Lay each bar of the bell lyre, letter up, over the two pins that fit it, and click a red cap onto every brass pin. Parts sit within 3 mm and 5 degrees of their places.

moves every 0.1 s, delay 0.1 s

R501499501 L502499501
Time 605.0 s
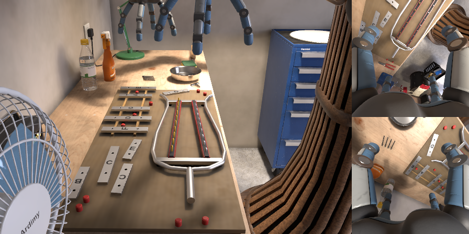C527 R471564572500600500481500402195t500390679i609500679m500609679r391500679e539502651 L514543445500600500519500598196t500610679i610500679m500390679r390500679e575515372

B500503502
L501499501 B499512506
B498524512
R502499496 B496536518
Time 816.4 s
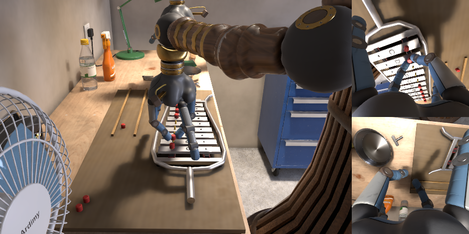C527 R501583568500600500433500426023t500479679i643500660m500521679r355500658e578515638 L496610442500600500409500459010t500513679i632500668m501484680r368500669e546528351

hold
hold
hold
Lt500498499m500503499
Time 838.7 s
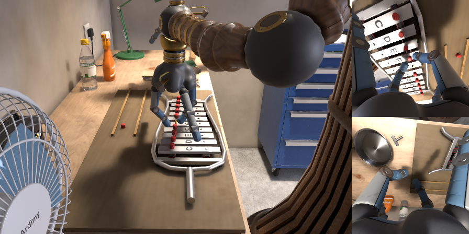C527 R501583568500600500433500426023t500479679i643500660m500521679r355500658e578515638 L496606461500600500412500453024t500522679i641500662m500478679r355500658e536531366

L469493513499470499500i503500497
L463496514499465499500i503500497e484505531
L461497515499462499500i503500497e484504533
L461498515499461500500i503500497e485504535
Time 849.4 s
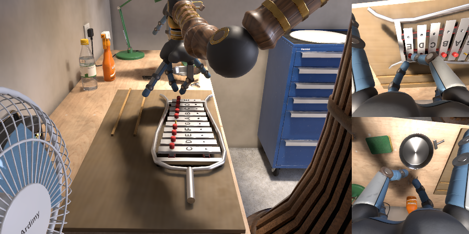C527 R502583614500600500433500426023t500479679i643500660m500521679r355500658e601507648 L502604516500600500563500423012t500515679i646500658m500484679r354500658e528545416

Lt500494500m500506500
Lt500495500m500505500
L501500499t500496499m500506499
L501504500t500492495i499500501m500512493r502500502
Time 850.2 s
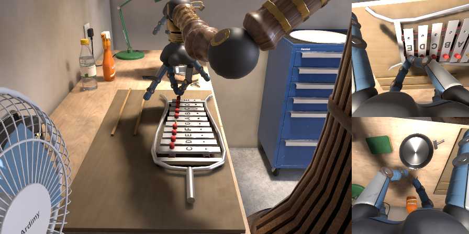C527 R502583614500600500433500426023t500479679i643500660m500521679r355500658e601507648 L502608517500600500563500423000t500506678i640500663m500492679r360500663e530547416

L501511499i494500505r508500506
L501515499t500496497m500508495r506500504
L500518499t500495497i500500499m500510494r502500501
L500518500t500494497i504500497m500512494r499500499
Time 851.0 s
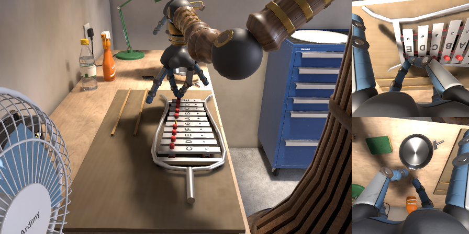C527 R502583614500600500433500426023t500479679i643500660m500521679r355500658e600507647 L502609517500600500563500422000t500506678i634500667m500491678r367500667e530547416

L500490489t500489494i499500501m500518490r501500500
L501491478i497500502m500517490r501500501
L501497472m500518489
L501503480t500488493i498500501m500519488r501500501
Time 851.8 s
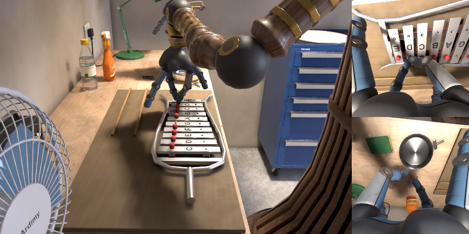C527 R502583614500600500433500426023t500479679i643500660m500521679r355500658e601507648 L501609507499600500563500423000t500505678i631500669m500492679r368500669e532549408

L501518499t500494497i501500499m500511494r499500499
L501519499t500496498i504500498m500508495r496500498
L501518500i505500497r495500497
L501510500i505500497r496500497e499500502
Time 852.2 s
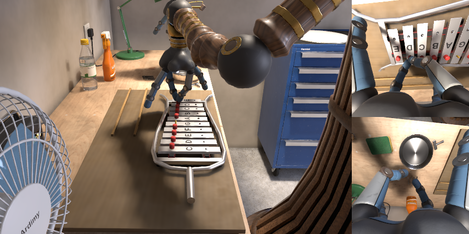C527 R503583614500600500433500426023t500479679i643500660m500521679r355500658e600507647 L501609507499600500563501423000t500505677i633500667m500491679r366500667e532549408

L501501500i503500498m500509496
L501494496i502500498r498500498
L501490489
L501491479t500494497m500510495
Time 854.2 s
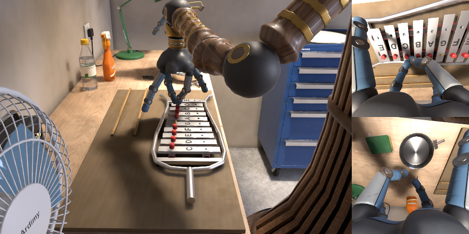C527 R502583614500600500433500426023t500479679i643500660m500521679r355500658e601507648 L500606492499600500563501423000t500505678i630500670m500491679r370500670e537550393

L500507493i500500499m500523485e500498497
L500510499t500485490i499500500m500524484
L500512500t500484490i499500501m500525483r501500501
L501515499t500489493i494500504m500519488r506500504
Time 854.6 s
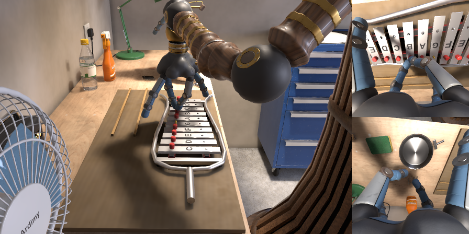C527 R502583614500600500433500426023t500479679i643500660m500521679r355500658e601507648 L500609489499600500563500422000t500505678i629500670m500491679r371500670e538550392

L501518499t500493496i498500501m500513492r502500501
L500519499t500496498i503500498m500509495r497500498
L500518500i508500495r492500495
L500510500i509500495r492500495
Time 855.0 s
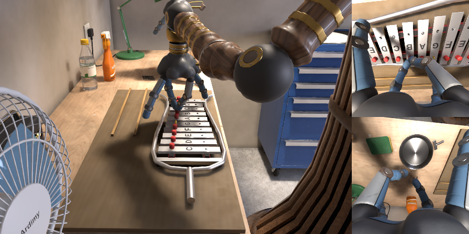C527 R503583614500600500433500426023t500479679i643500660m500521679r355500658e600507647 L500609489499600500563501422000t500504677i629500670m500490679r371500670e538550392

L500501499i507500496r494500496
L500495495i503500497r496500497
L501490489i504500497r497500498
L502491479t500494497i503500498m500510495
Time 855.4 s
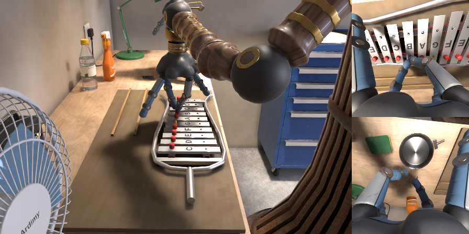C527 R501584615500600500433500426023t500479679i643500660m500521679r355500658e601507648 L499608488500600500563500423000t500506679i636500665m500491679r364500665e538550390

L501497473t500493496i499500500m500512494e507497481
L500503481i500500499m500513493r501500501e504498487
L500507493t500492495i499500500m500514492
L500511500t500491495i498500502m500515491r501500500
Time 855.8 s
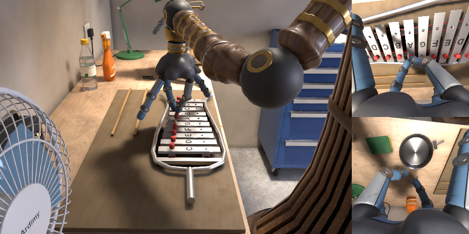C527 R502583614500600500433500426023t500479679i643500660m500521679r355500658e601507648 L500607479499600500563501422000t500506679i638500664m500491679r363500665e541550384

L501512500t500490494i496500503m500516490r500500499
L502515500t500489494i492500505m500517489r505500503
L501519500t500490494i494500504r507500505
Lt500493496i498500502m501512493r504500503
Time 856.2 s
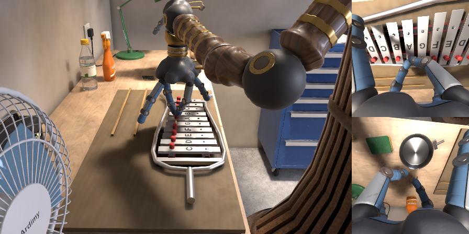C527 R503583614500600500433500426023t500479679i643500660m500521679r355500658e601507648 L500609479499600500563500423000t500505678i632500668m499491679r366500667e542550384

L500516500t500496498i503500499m501510495r499500499
L500508500i504500497r495500497
L500500500i504500497r495500496
L500494496i504500497r496500497
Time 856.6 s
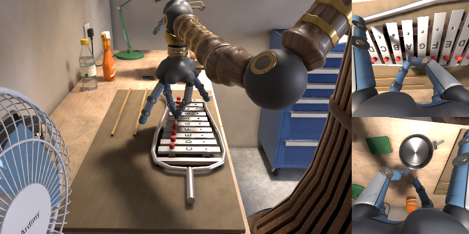C527 R502583614500600500433500426023t500479679i643500660m500521679r355500658e600507648 L499609479500600500563500422000t500506678i634500667m499491679r365500666e541550385

L501490489
L501491479t500494497
L501497473t500493496m500511494e507495481
L501500481t500492496i499500500m500513493r501500501
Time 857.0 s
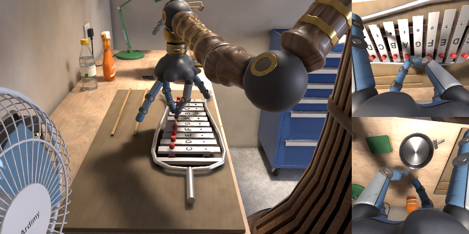C527 R502583614500600500433500426023t500479679i643500660m500521679r355500658e601507648 L499606474499600500563500423000t500506679i638500665m500491679r363500664e544549378

Lt500492495i499500501m500514492
Lt500491495i498500501m500515491r502500502
hold
Lt500490494i498500501m501517490r502500502
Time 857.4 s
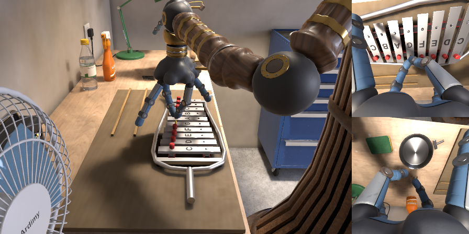C527 R502583614500600500433500426023t500479679i643500660m500521679r355500658e601507648 L499607471499600500563500422000t500505679i635500666m499491679r364500666e544549377

L501499498t500496497i492500505m501508495r508500505
L501499497t500499498i492500505m500505497r503500502
Li495500503r500500499
L501500498i501500500m500504497r500500499
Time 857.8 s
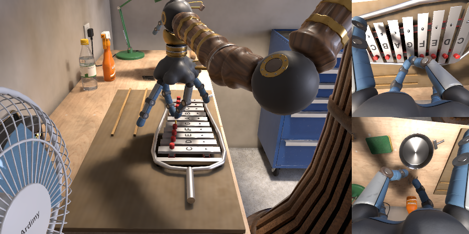C527 R502583614500600500433500426023t500479679i643500660m500521679r355500658e601507648 L499606470499600500563500423000t500507679i628500670m500491679r369500669e544549377

Lr501500501
Li502500499r501500501
hold
L501499490i501500499
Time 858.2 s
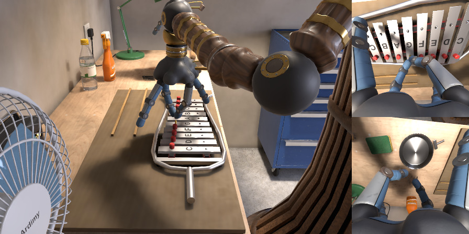C527 R502583614500600500433500426023t500479679i643500660m500521679r355500658e601507648 L499606470499600500563500423000t500507678i630500670m500491679r369500669e544549377

L499499472t500498499r499500499
L499499469
L500500483
L501500496
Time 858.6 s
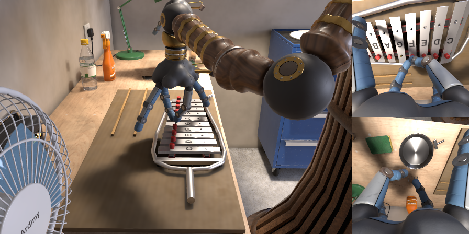C527 R502583614500600500433500426023t500479679i643500660m500521679r355500658e601507648 L498606461499600500563501423000t500507678i631500669m500491679r369500669e549548370

hold
hold
hold
hold
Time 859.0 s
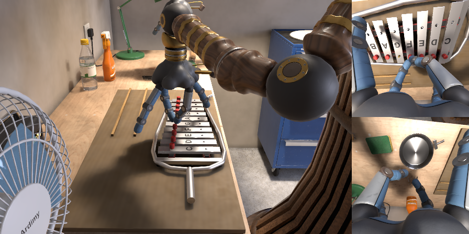C527 R502583615500600500433500426023t500479679i643500660m500521679r355500658e601507648 L498606461499600500563500422000t500507678i631500669m500491679r368500668e549548370

L501500498m500504498
L501500499
hold
hold
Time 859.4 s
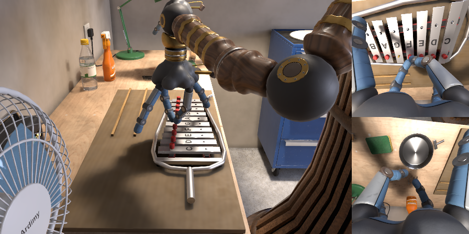C527 R502583614500600500433500426023t500479679i643500660m500521679r355500658e601507648 L498607461499600500563500423000t500507678i631500669m500491679r368500668e549548370

Lt500498499
L501500499
L501503499
L501507499500500499500
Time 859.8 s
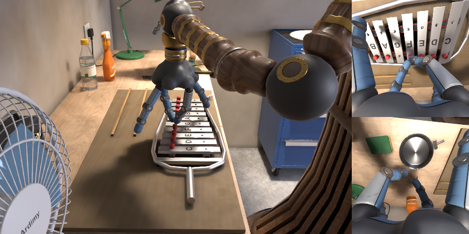C527 R502583614500600500433500426023t500479679i643500660m500521679r355500658e601507648 L498607461499600500563500423000t500507678i631500669m500491679r368500668e549549370

L501510499
L501511500
L501514499t500491494i501500499m500515491r499500499
L501517499t500494497i502500499m501511494r498500499
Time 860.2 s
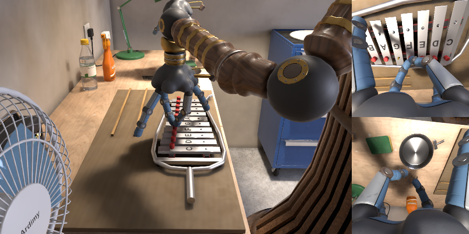C527 R502583614500600500433500426023t500479679i643500660m500521679r355500658e601507648 L498609461500600500563500423000t500506677i631500669m499490679r368500668e549549371

L501518500t500496499i504500498m501508496r497500498
L500516500i504500497m501509496r496500498
L500508500i503500498r497500498
L500500500i502500498r498500498
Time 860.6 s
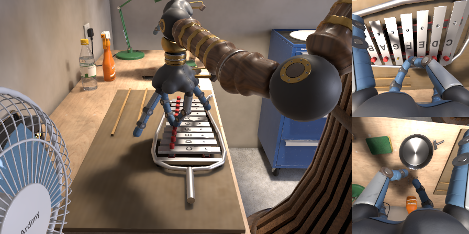C527 R502583614500600500433500426023t500479679i643500660m500521679r355500658e600507647 L498609461500600500563499422000t500505678i636500666m500490679r362500665e549549371

L501494496t500496498i502500498m500510495r496500497e499496496
L501490489
L502491479t500494497m500510495
L502497473t500493497m500511494
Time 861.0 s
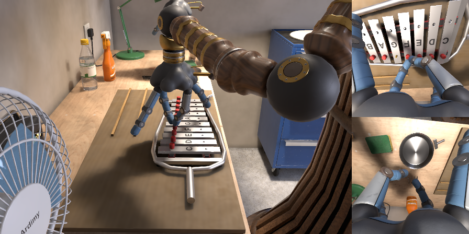C527 R502583615500600500433500426023t500479679i643500660m500521679r355500658e601507648 L497607457500600500563500422000t500506678i638500664m500491679r361500664e550548367

L501504481t500492496i499500501m500512493r498500499
L501507493i498500502m500514492
L500510499t500491495m501515492r501500500
L500512500i498500502m501515491r503500502
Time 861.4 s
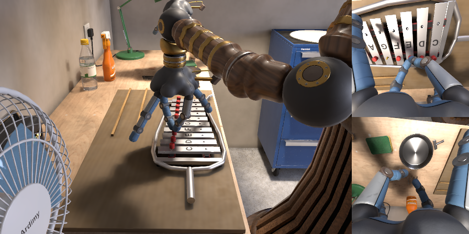C527 R502583614500600500433500426023t500479679i643500660m500521679r355500658e601507648 L497609452500600500563500423000t500505678i636500665m500491679r360500663e553548364

L501515500t500491495i498500501m500516491r505500504
L501518500t500494497m500511494
L501519500t500496498i501500499m501510495r501500501
L500517500i503500498r499500499
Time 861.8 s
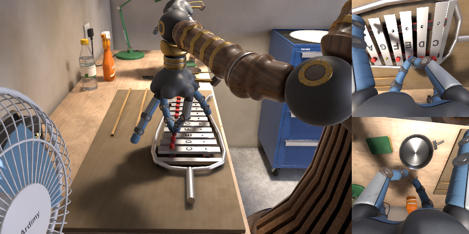C527 R503583614500600500433500426023t500479679i643500660m500521679r355500658e601507647 L498609452500600500563500423000t500504678i635500666m499490680r365500666e554548364

L500509501r498500498
L500501500i502500499
L501495496e499496496
L501491489i501500499r499500499
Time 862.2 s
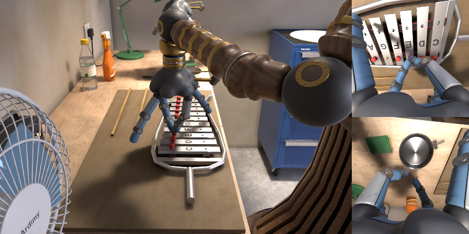C527 R502584614500600500433500426023t500479679i643500660m500521679r355500658e601507648 L497608451501600500563499422000t500506679i638500664m500491680r363500665e553547364

L501492479m500509495
L500497474r499500499
L500503481t500494496m500511494r499500500
L500507492t500493496i499500501m500512493r500500501
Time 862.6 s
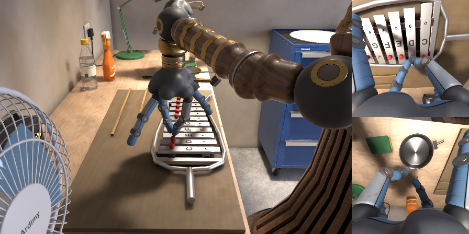C527 R502583614500600500433500426023t500479679i643500660m500521679r355500658e601507648 L497607443500600500563500422000t500506679i638500664m500491680r361500663e557546358

L500510499t500492495m500513492r502500502
L500512500t500491495i497500502m500515491r501500501
L501515500t500490494i497500502m500516490r499500499
L502519500t500490494i497500502m501518489r499500499
